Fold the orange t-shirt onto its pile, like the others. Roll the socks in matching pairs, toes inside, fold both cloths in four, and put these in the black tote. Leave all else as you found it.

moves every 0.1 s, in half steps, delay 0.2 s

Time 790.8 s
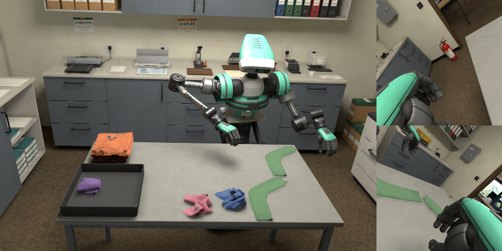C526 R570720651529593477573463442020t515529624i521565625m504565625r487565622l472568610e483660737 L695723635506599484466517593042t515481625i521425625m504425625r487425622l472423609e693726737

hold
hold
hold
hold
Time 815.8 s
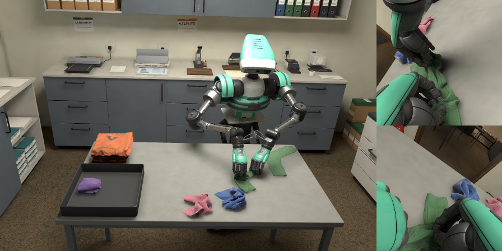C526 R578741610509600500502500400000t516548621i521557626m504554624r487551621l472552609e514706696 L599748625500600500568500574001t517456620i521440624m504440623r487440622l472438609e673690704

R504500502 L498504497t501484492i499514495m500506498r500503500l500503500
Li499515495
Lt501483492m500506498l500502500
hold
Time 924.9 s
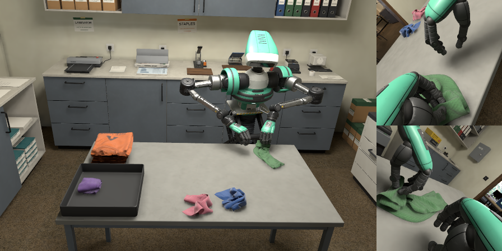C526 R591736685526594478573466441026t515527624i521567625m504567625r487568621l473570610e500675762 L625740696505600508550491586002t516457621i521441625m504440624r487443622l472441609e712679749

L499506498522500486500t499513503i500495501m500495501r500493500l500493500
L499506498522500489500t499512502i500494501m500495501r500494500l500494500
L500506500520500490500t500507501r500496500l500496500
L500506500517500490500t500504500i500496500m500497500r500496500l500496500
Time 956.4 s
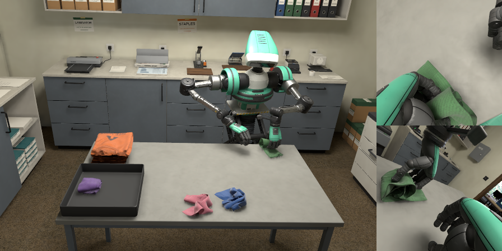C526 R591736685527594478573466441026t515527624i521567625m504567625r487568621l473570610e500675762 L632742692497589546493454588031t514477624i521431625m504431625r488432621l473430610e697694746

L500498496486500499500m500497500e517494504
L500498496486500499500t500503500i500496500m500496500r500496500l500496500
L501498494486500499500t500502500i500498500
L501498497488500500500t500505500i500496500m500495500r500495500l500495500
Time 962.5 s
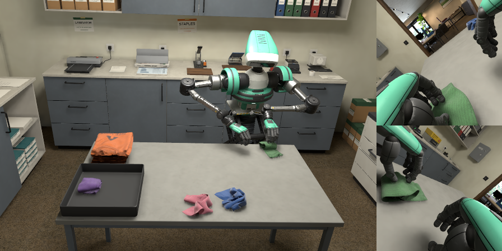C526 R591736685526594478573466441026t515527624i521567625m504567625r487568621l473570610e500675762 L632738695502595469493531595017t515467623i521437625m504433625r488437622l472435609e712698754

L501502497530500503500t500503501r500502500l500502500
L501502497530500503500
L499502498529500501500t500503501i500499500r500499500l500499500e487488487
L499504498529500501500t500504501i500497500m500499500r500495500l500495500
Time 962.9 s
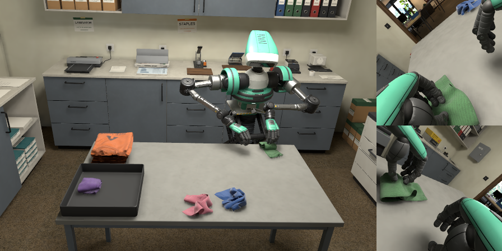C526 R591736685526594478573466441026t515527624i521567625m504567625r487568621l473570610e500675762 L632739695501599488492512599016t515467623i521437625m504434625r488439622l472437609e711697753

L501506497530500503500t500506500i500494500m500497500r500491500l500491500
L501508497530500503500t500504500i500496500m500498500r500494500l500494500
L502508499527500502500t500505500i500495500m500496500r500494500l500494500
L500508500524500501500i500498500r500497500l500497500
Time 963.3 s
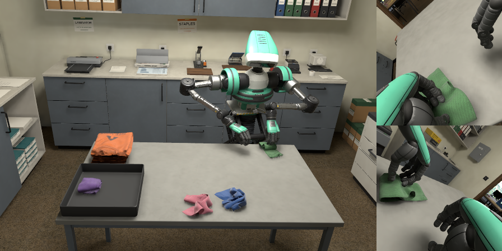C526 R591736685526594478573466441026t515527624i521567625m504567625r487568621l473570610e500675762 L632740695499599511492489599023t515471624i521434625m504433625r488435622l472433609e708696750

L500508500523500503500t500505500i500495500m500495500r500496500l500496500
L502510499520500502500i500495500m500495500r500497500
L500506500513500502500m500496501
hold
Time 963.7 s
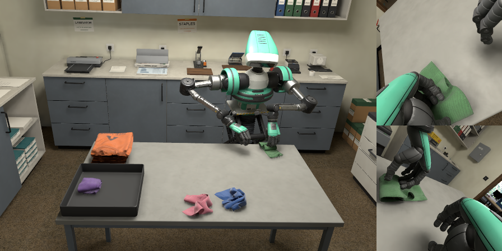C526 R591736685526594478573466441026t515527624i521567625m504567625r487568621l473570610e500675762 L632741696498595531493469595033t515477624i521429625m504428625r488429621l472427609e703696749

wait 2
Lm499499501
Lr500499500l500499500
L501504509i500499501
L500504519497500499500
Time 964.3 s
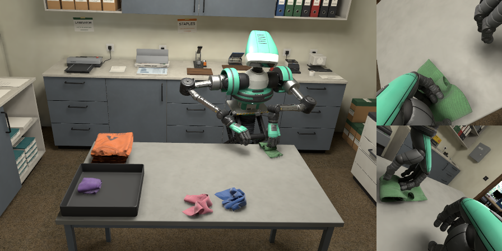C526 R591736685526594478573466441026t515527624i521567625m504567625r487568621l473570610e500675762 L631741696497594535493465593037t515479624i521427625m504427625r488428621l472426609e703696748

L500504526t500501500
L498504527497500499500i500499500m500499500r500499500l500499500
L500504526
L500504526497500499500t500501500m501498500r500499500
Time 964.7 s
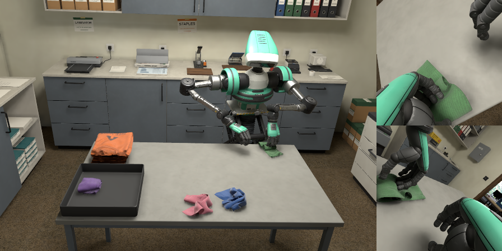C526 R591736685527594478573466441026t515527624i521567625m504567625r487568621l473570610e500675762 L631741699497594533493467594037t515479624i521426626m503427625r488427621l472425609e704696749

L500504526
L497504525i501498500r500499500l500499500e509498504
L497504525497500499500m500498501
L500502526t500501500r500499500
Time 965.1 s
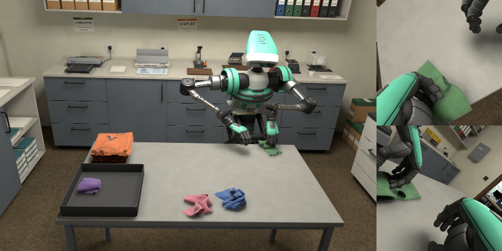C526 R591736685527594478573466441026t515527624i521567625m504567625r487568621l473570610e500675762 L631742704498595531493469595039t515480624i521426626m504426625r488426621l472424609e707697751

L500504526
L499504524497498499500t500503501i500498500m500497501r500497500l501498500
L499506522487500498500t500502500i499498499r500498500
L499508517477500497500t500502500i499497499m500496500r500498500l500497500
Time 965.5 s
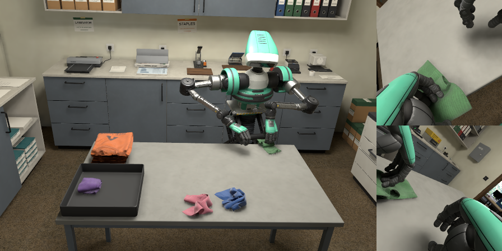C526 R591736685527594478573466441026t515527624i521567625m504567625r487568621l473570610e500675762 L631742709498595530493470595041t515480624i522424626m504425625r488425621l472423609e708697752

L499510514474500500500t500503500i499496500m500495500r500497500l500497500
L499510514476500499500
L498510513476500499500t500504500i500495500m500494500r500496500l500497500
L500510512477500497500m500495501
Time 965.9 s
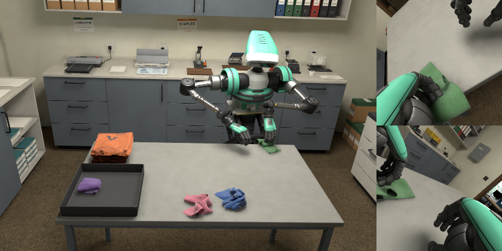C526 R591736685527594478573466441026t515527624i521567625m504567625r487568621l473570610e500675762 L630743712499599513492487599048t515484624i521421625m504421625r487422621l473420609e711699754

L500510512478500499500t500505500i500494500m500493501r500496500l500496500
L499510510480500498500t500503500i500496500
L499510510483500499500t501505500i500494500m500492500r500495500l501498500
L499510510483500499500t501503500i500497500r500498500l500497500e502502503
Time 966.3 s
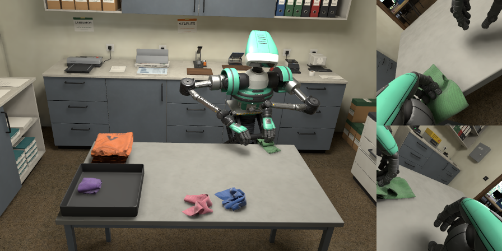C526 R591736685527594478573466441026t515527624i521567625m504567625r487568621l473570610e500675762 L630744713500600498492502600056t514487624i521416625m504417625r487418621l472417609e713700755

L500512507478500499500i500498500r500498500l500498500e501502502
L500512504476500499500t500501500l500498500e499506503
L501514502474500500500i501501500m499498501e498510504
L499514503473500498500t500501500l500499500
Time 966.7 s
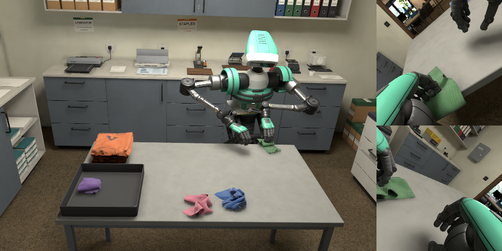C526 R591736685526594478573466441026t515527624i521567625m504567625r487568621l473570610e500675762 L630745715502599483493517598065t515491624i521411625m504411625r487414621l473412609e713701755

L500514504473500498500m500499501
L500514504474500500500t500502500m500499501r500499500l500499500
L499514503474500500500i500501501
L499514503476500499500t500498500i500504501m500501500r500502500l500502500
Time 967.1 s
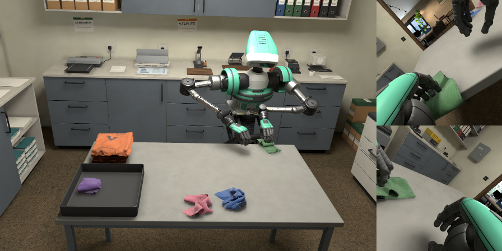C526 R591736685527594478573466441026t515527624i521567625m504567625r487568621l473570610e500675762 L630747714503593464493536593066t515492624i522411625m504410625r487413621l473411609e712703756

L500510500480500498500t500498500i499503500m500501500r500505500l500504500
L501506497486500499500t500490500i499506500m500503500e493500497
L501506494486500499500t500497500i500503500m500504500l500502500
L500506493486500499500t500496500i500505500m500505500r500505500l500503500
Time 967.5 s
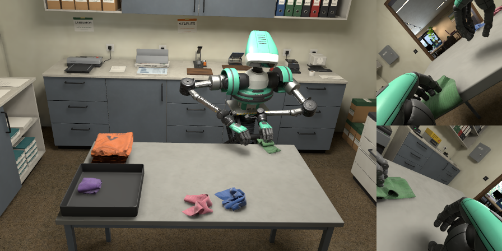C526 R591736685526594478573466441026t515527624i521567625m504567625r487568621l473570610e500675762 L630749714504585448494552585065t515492624i521412626m504411625r487414621l473413609e711706757

L500506496486500499500i500505500m500505500l500503500
L501504494486500499500t500497500i500505500m500505500r500505500l500504500
L501504494483500499500t500497500i500505500m500505500l500503500
L500506496481500500500t500496500i500505500m500505500r500505500l500504500
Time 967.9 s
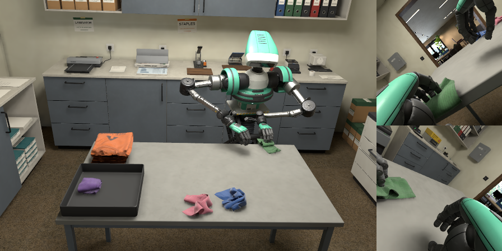C526 R591736685526594478573466441026t515527624i521567625m504567625r487568621l473570610e500675762 L630749712505579439494561579056t515487624i521416625m504416625r487418621l473417609e709706756

L500506496481502500500i500505500m500505500
L500504496478502499500t500496500i500505500m500505500r500504500l500504500e497524514
L501506497476500499500i500505500e497536523
L502506496476500499500t499500500i500501500m500501501r500503500e497536525
